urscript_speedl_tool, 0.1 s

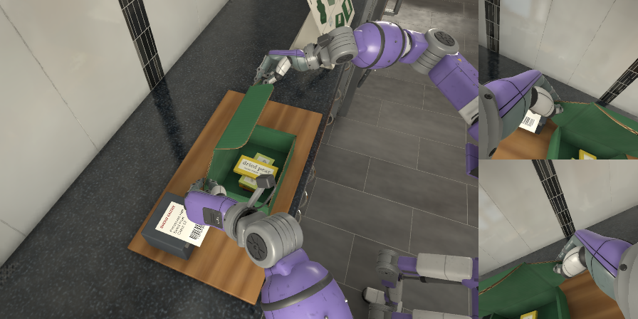R 35 534 629, -65 55 -53, -64 -2 76, 0, tips 13 42 123, 16 53 125, 7 44 67, -10 40 59. L -87 534 328, -10 55 83, 99 2 10, 0, tips 13 -42 124, 17 -53 125, 6 -44 65, -10 -41 57. Base. Camera 732, -3 81 59, 100 4 0

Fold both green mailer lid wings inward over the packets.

speedl(in_tool([0.012, -0.052, 0.010, -0.43, -0.01, 0.40]), a=5) # right
rq_move(254) # right
set_thumb([0.000, 0.000, 0.000]) # right
set_index([0.000, 0.000, 0.000]) # right
set_middle([0.000, 0.000, 0.000]) # right
set_ring([0.000, 0.000, 0.000]) # right
speedl(in_tool([0.007, 0.047, 0.000, 0.48, -0.02, -0.33]), a=5) # left
rq_move(255) # left
set_thumb([0.011, 0.010, 0.002]) # left
set_index([0.000, 0.000, 0.000]) # left
set_middle([0.000, -0.010, 0.000]) # left
set_ring([0.000, 0.000, 0.000]) # left
set_base([0.000, 0.000, 0.00])
